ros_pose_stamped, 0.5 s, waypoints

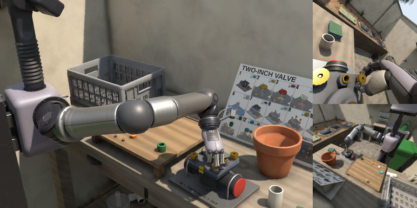R 446 -423 122, 0 0 -100, -46 -89 -1, 21, tips 12 23 104, 20 56 105, 6 56 105, -8 34 53. Base. Camera -179 -1133 768, 46 78 -42, 85 -53 -4
pose: {position: {x: 0.4456, y: -0.4231, z: 0.1215}, orientation: {x: -0.971, y: 0.239, z: -0.002, w: 0.003}}
gripper: {position: 0.0207}
thumb: {thumb_x: 0.0115, thumb_y: 0.0230, thumb_z: 0.1042}
index: {index_x: 0.0200, index_y: 0.0563, index_z: 0.1047}
middle: {middle_x: 0.0059, middle_y: 0.0563, middle_z: 0.1053}
ring: {ring_x: -0.0082, ring_y: 0.0337, ring_z: 0.0532}
base: {forward: 0.0000, left: 0.0000, turn_left: 0.000}

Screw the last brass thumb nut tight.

pose: {position: {x: 0.4446, y: -0.4235, z: 0.1220}, orientation: {x: -0.978, y: -0.210, z: -0.004, w: 0.003}}
gripper: {position: 0.0255}
thumb: {thumb_x: 0.0125, thumb_y: 0.0200, thumb_z: 0.1042}
index: {index_x: 0.0199, index_y: 0.0578, index_z: 0.1048}
middle: {middle_x: 0.0059, middle_y: 0.0583, middle_z: 0.1053}
ring: {ring_x: -0.0082, ring_y: 0.0338, ring_z: 0.0539}
